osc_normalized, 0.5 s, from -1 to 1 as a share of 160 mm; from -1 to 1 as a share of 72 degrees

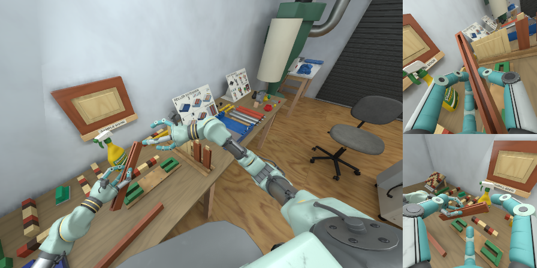R 542 5 353, 38 89 -23, 77 -45 -46, 89, tips 0 -53 146, 45 26 146, -45 26 147. L 567 164 195, 81 -58 -8, -58 -81 2, 11, tips 0 25 146, 6 -5 143, -6 -5 144. Base. Head -21 40. Camera 107 -30 709, 71 -27 -65, -36 -93 0

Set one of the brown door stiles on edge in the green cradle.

[-0.003, -0.003, 0.002, 0.000, 0.000, 0.000, -0.26, 0.000, 0.000, 0.000, 0.000, 0.000, 0.000, 0.000, 0.000, 0.000, -0.001, -0.003, 0.001, 0.000, 0.000, 0.000, 0.89, 0.000, 0.000, 0.000, 0.000, 0.000, 0.000, 0.000, 0.000, 0.000, 0.007, 0.001, -0.145, 0.000, 0.000]
